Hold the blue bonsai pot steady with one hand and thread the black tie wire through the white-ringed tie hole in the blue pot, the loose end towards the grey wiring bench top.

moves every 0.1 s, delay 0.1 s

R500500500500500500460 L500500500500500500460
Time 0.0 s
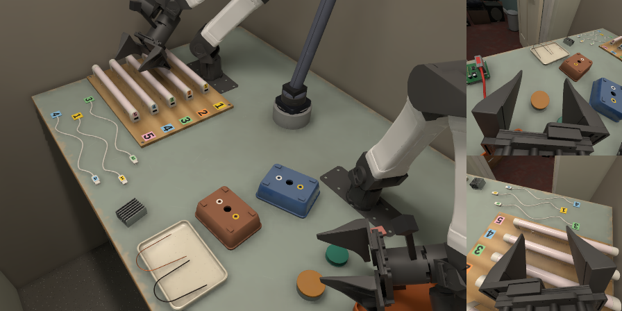C545 R432635475447550432415470544075 L530636329406531514514497599075

R501497496502496502460 L499498500500500499460
R503492491506491506460 L498495500499500499460
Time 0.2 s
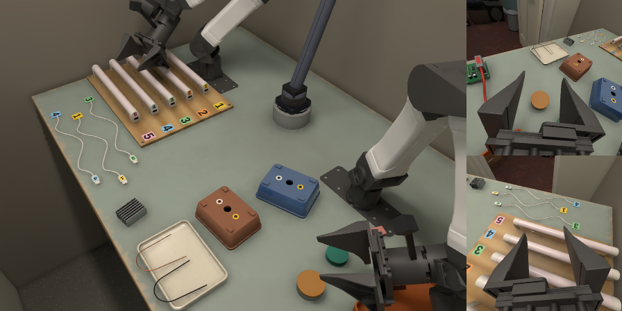C545 R432635475447550432415470544055 L529636330406532514514497599055

R506490483512482513460 L494493499497501496470
R509492476518474519472 L487493500495503492500
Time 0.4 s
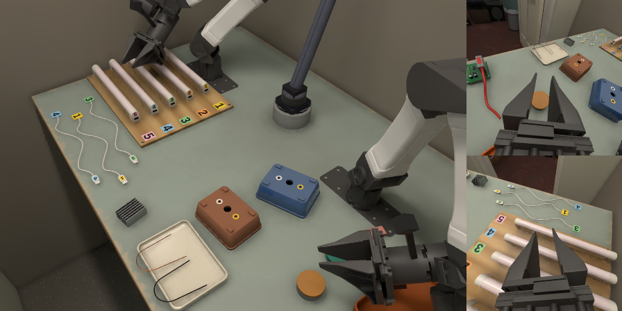C545 R432634473449550430414465537017 L529635329406532514514497599016

R513497471522466525500 L481496500494504489500
R516503468523460528500 L478499499493504488500
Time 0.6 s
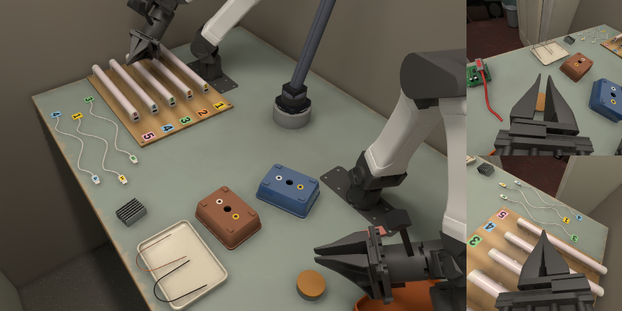C545 R434632468454552428416450518000 L527634330409538515516499599013

R518508467523457531500 L476504498492504487500
R518510468522456533500 L476508498492504487500
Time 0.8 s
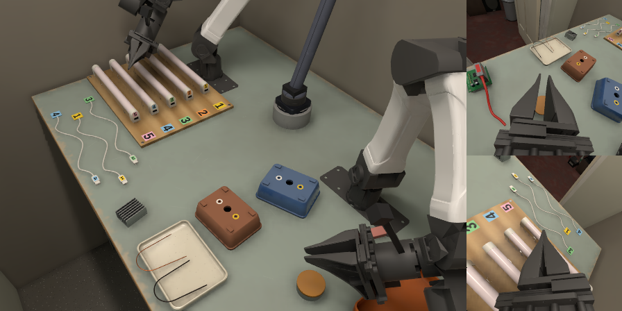C545 R437633461464555425428432484000 L522635329414548516520503598013

R517509469520455535500 L476510498492504487500
R517506470518455536500 L476511499493504487500
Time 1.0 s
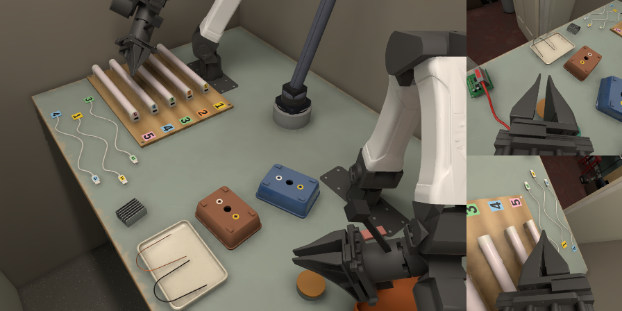C545 R440635457471558424445425464000 L519636329417554516522505597013

R516504470515454537500 L477511500493504486500
R515503469513453538500 L477509501493504486500
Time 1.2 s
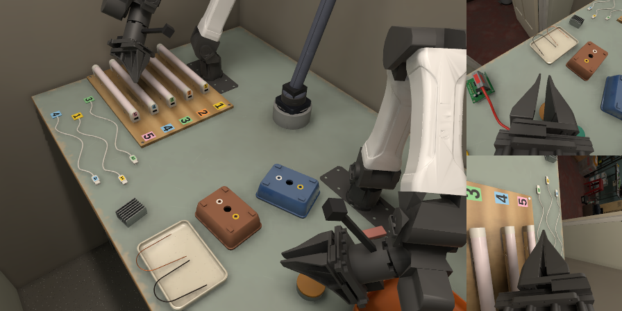C545 R442636452478560423474420445000 L515638329422561516526507596013

R515504468511454538500 L476506499492504486500
R515503466510454538500 L474504497491504486500
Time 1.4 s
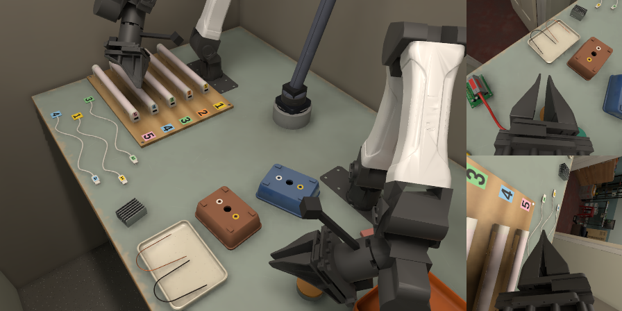C545 R445636446486561422509422437000 L512640330429568516529508595013

R517504464508453538500 L473502496490504486500
R517503463506453538500 L473500496490504486500
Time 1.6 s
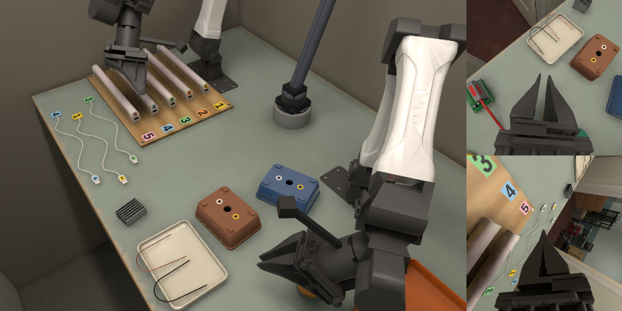C545 R447637440493563422542432441000 L507642329436575516533509594013

R519504462504453538500 L473499494490504487500
R521504461502453538500 L473499494490504487500
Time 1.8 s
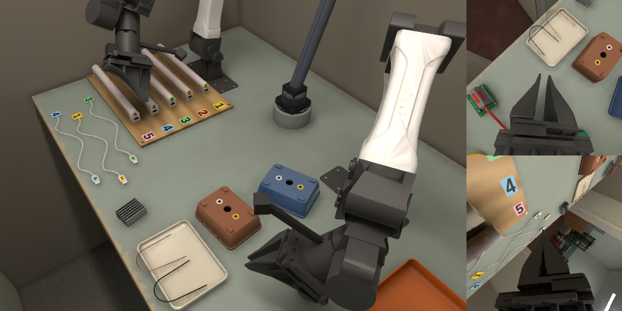C545 R450637433500564423571446455000 L503642329443581513537510592013

R526504458500452538500 L474500496491504485500
R530502455498452538500 L474500498492504485500
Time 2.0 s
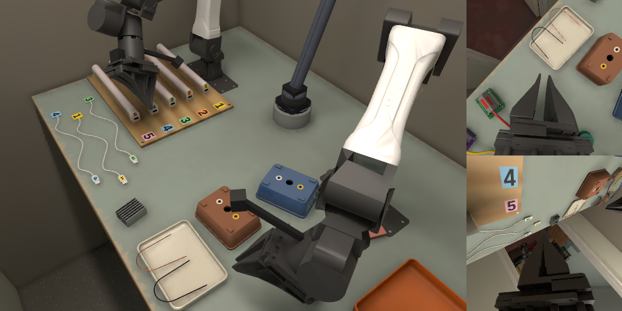C545 R454638426506565424591465478000 L499642328450586510540513591013

R535501452496452538500 L474500497492505485500
R540499450494452538500 L474500497492505485500
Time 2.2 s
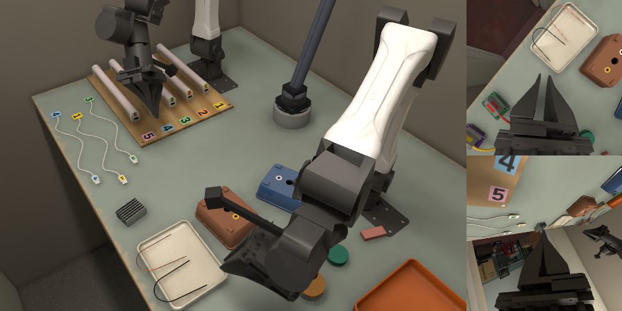C545 R460638416514566426599492512000 L494642328461592507545513588013

R546498450492453538500 L474500497492505485500
R553497451491454536500 L474500498492504485500
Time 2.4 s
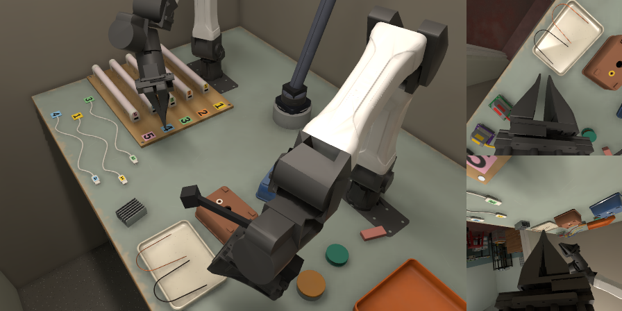C545 R468638408520566428591515539000 L489642327469595504549513586013

R559497454489456534500 L474500498491504485500
R563497459488457532500 L474500498491505485500
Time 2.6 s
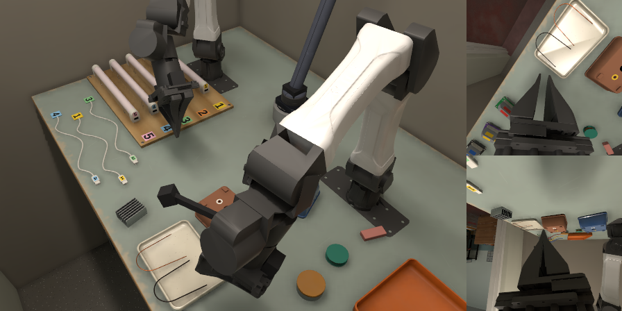C545 R475637401524567430578530555000 L486641327476597501552512585013

R566499465487459530500 L474500499492505485500
R568500469487461528500 L474500499492505485500
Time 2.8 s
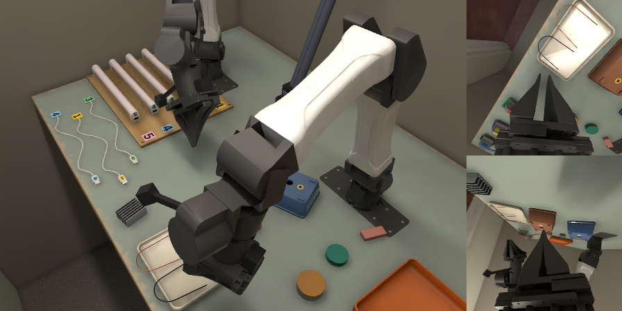C545 R489637393530566432548551571000 L481641326487599495556511582013

R570500474486463526500 L474503499492505485500
R574498479485465525500 L474505499492505485500
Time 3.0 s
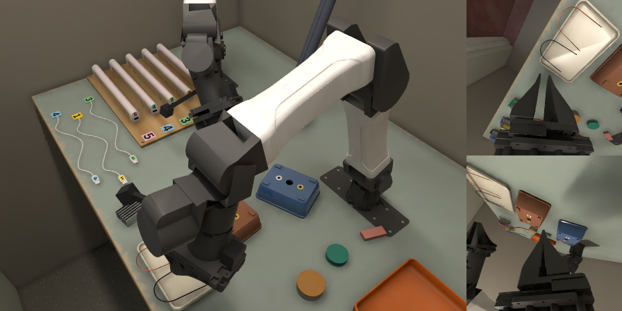C545 R497637390534566433529560575000 L477641326494599492559510580013

R573498485485467523500 L476509500493504487500
R570500490486470520500 L478511500494504489500
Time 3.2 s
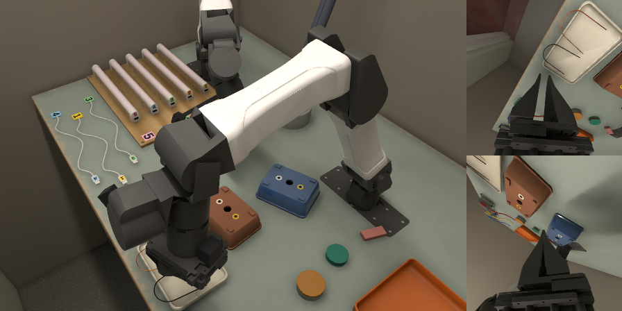C545 R510637386538566435504569572000 L473642326503599488562508578013

R562502493488474517500 L484513500495503492500
R555505496489478515500 L488515499496502495500
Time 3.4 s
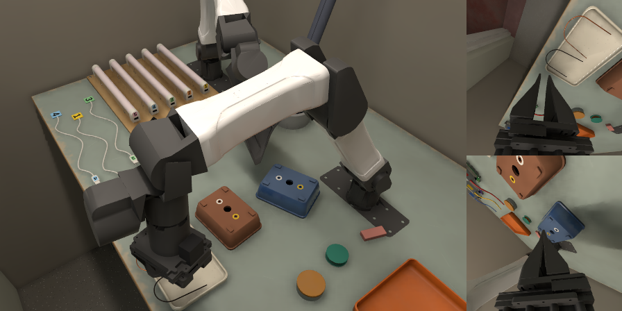C545 R522637385542565437483574565000 L470644326509598485564506576013

R542508498491483511500 L493514500498501497500
R527512500494489507500 L497514500
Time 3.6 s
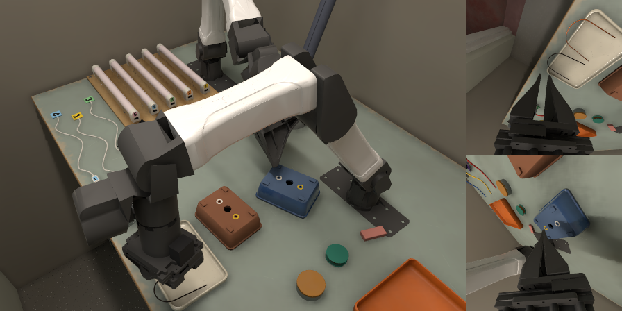C545 R532638384545565438466576556000 L468646326511598482565506575013

R515511500 L499512501
R506509501 L500511502
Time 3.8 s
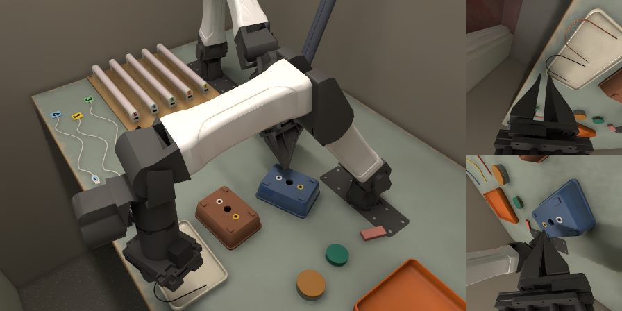C545 R535639384546564438463577552000 L468647326511598482565506575013

R502506500500499501500
hold
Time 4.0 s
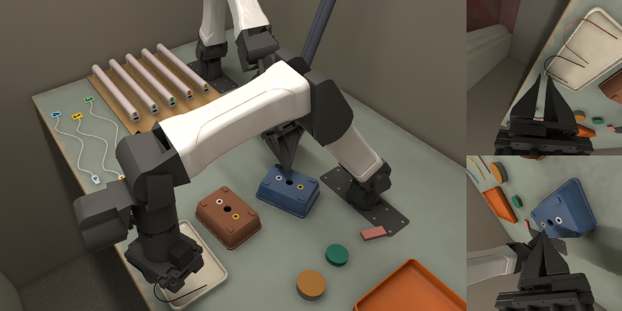C545 R535640384546564438462577552000 L468649326512598483566505575013

R501504501
L499507499499501499500
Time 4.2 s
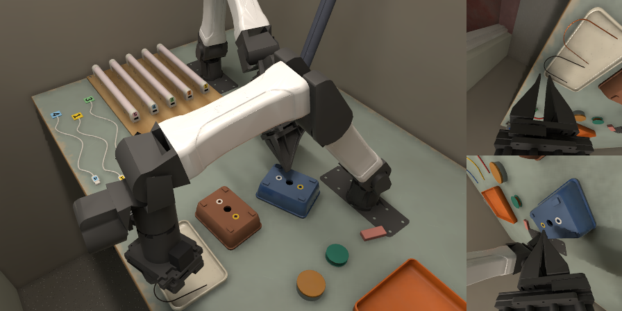C545 R535640384546564438462577552000 L468649326512598483566505575013

L498513497500501497500
L498519497501502495500
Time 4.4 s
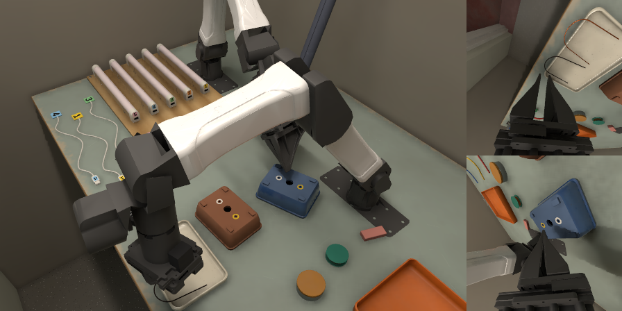C545 R536640384546564439462577552000 L468649326513598482566505575013

L498522498501503495500
L499522497501504495500
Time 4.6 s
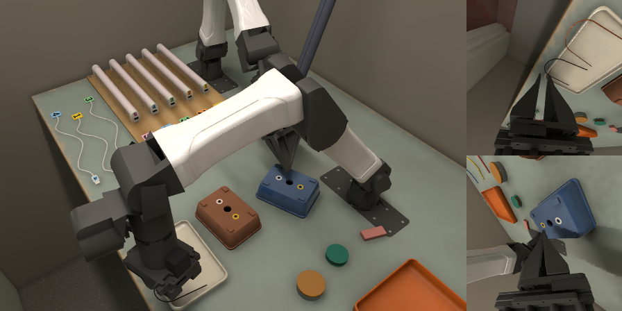C545 R536641384546564439462577552000 L467653325515597483567502574013

L500523497501504495500
L499521498501504495500
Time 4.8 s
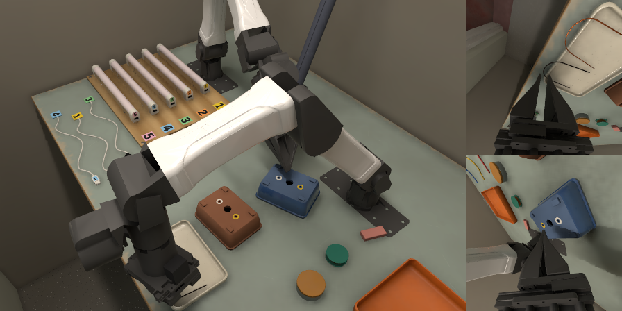C545 R536641384546564439462577552000 L468657324519597483569499573013

L500518499501503496500
L500513498500502498500
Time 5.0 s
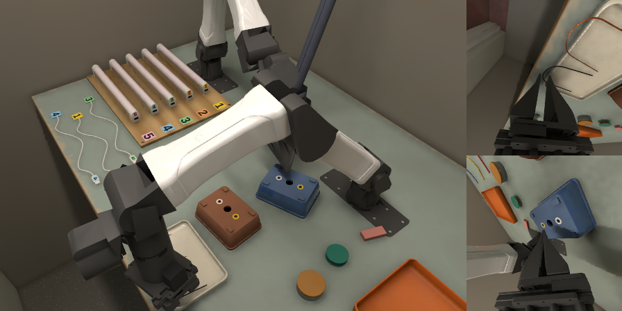C545 R536641384546564439462577552000 L468660324521596484570497572013

L500509500500502498500
L500508499
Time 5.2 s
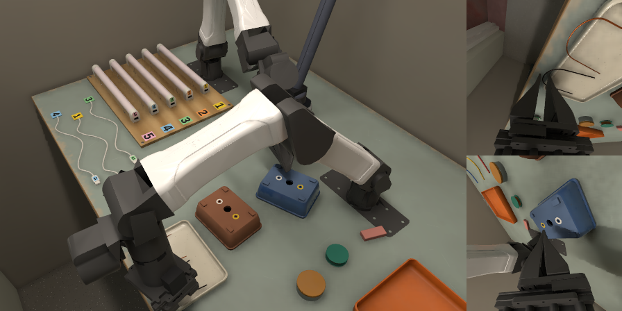C545 R536641384546564439462577552000 L468661324522596484571496571013

hold
hold
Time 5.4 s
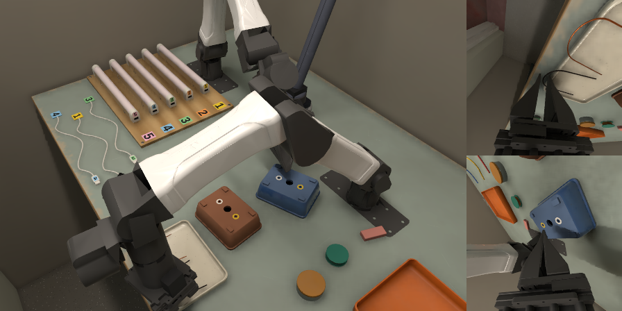C545 R536641384546564439462577552000 L468662324523596484571495571013

hold
L500503499500501499497
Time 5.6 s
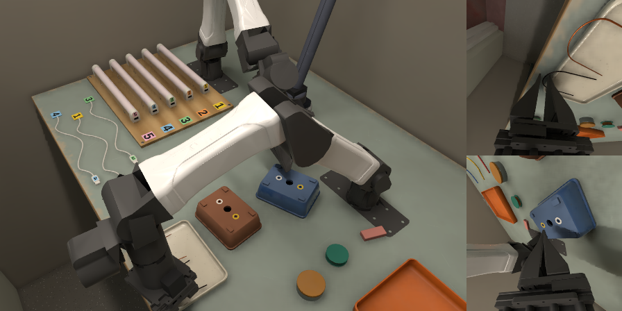C545 R536641384546564439462577552000 L468662324522596484571495571013

hold
L500502501500501499497
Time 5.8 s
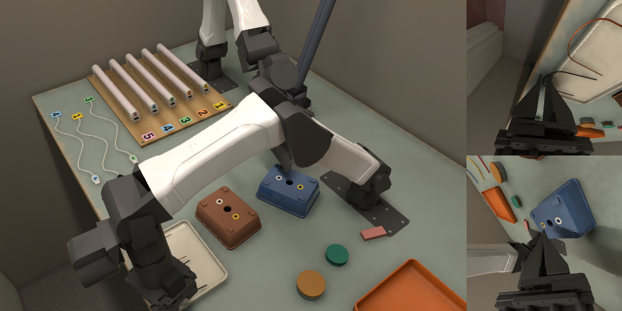C545 R536641384546564439462577552000 L468663324523596484571495570010

L500501500
L501501499500500500497
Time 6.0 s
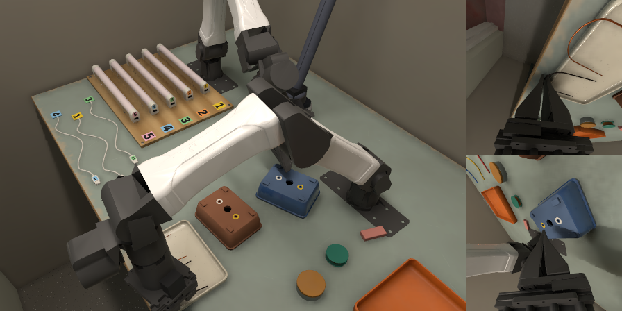C545 R536641384546564439462577552000 L468663324523596484571495570005

L500501500
L500500501
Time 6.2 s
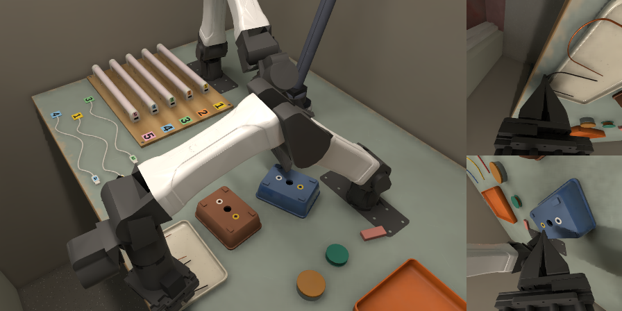C545 R536641384546564439462577552000 L468663324523596484571495570000

L501495500499500500500
L501489501499500501500
L503481502499500502500
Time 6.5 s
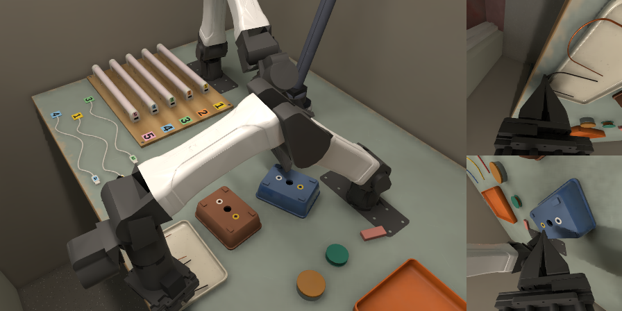C545 R536641384546564439462577552000 L468662324523596484571495570000

L505476505499500503500
L506476507498500503500
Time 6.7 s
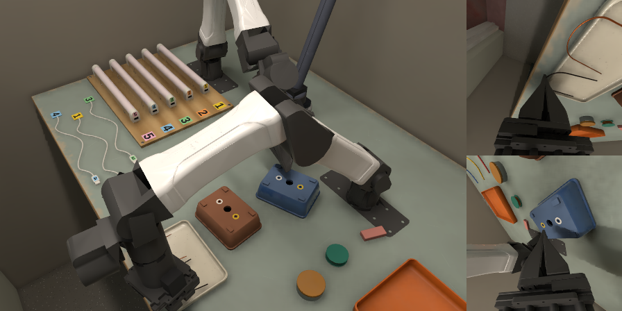C545 R536641384546564439462577552000 L468661325522596484571496570000

L508482509498500503500
L506489507
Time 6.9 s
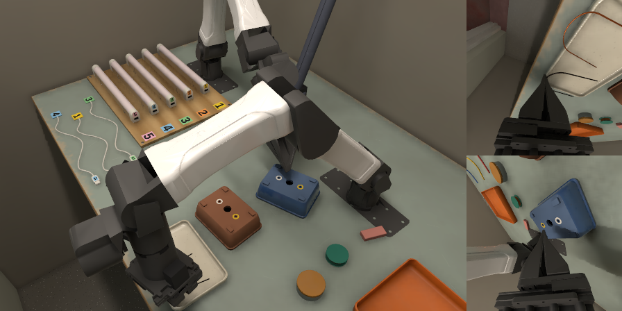C545 R536641384546564439462577552000 L469656325520596482571499570000

hold
L501497502
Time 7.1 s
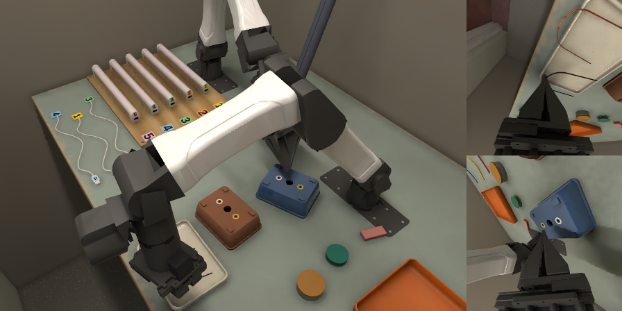C545 R536641384546564439462577552000 L470654327518597481571500570000

hold
R501503501 L500493501
R505505501499499501500 L501484503500503504500
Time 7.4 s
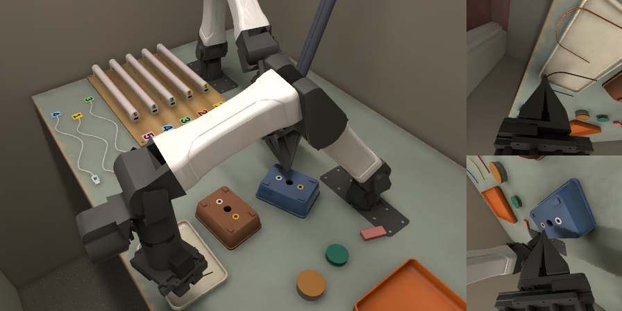C545 R536641384546564439462577552000 L471655327519597482571499570000

R510507501497498501500 L503473507501506508500
R516507501495497501500 L507464516502511514500
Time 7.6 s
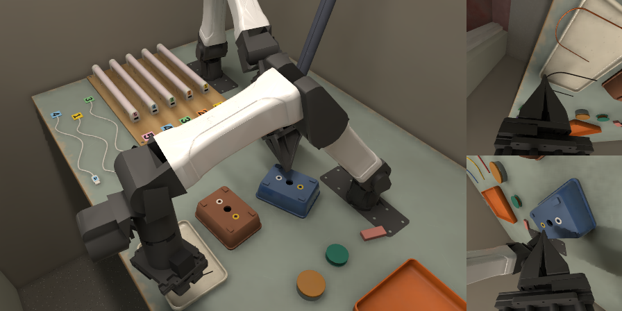C545 R536641384546564438462577551000 L471653327518597482571500570000

R519506500494497500500 L511460523503515519500
R517507500494497500500 L517465529504519521500
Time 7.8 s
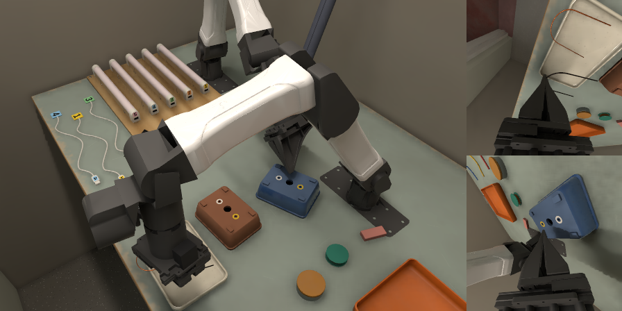C545 R539642385547562437460578548000 L472645330505598481576508564000

R512508500495498500500 L520472532504521523500
R507510500 L522477535504522524500
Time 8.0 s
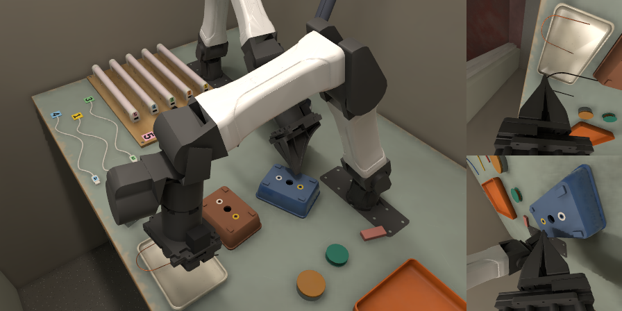C545 R542642385548560436460580545000 L473640334494598483580515558000

R504510501 L524478537504522525500
R501512502500499501500 L526478538504522525500
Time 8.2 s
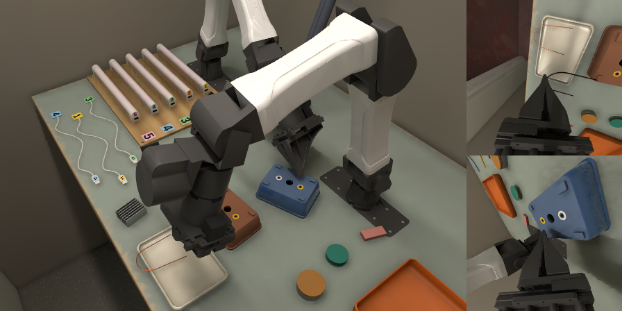C545 R543644385548558435460581543000 L476636339477597487584526547000

R499514504502499502500 L529477539504522525500
R499516505504500502500 L532477539504522525500
